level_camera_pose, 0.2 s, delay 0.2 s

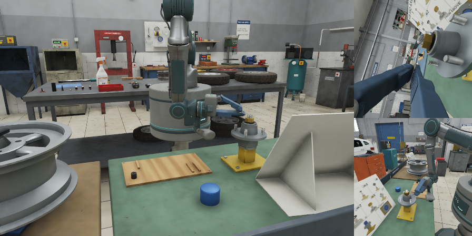R 255 230 908, 99 4 -13, -3 100 6, 2. Base. Camera 418, 0 27 96, 100 0 0
R564557477599504487497600506002 B500500500

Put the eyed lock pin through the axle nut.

R565558475599504488497600506000
